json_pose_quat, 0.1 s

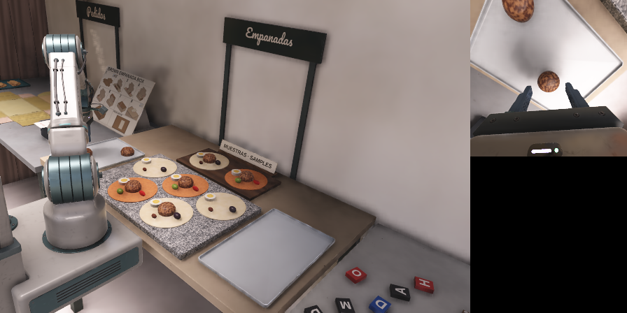R 350 520 879, 0 -1 -100, -73 -69 1, 68. Base. Camera -276 -778 1489, 70 58 -42, 67 -74 9
{"arm": {"position": [0.350, 0.520, 0.879], "rotation": [0.005, 0.918, -0.396, 0.001], "gripper": 0.068}, "base": [0.000, 0.000, 0.000]}

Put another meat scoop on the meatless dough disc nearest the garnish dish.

{"arm": {"position": [0.349, 0.519, 0.861], "rotation": [0.004, 0.918, -0.396, -0.001]}}
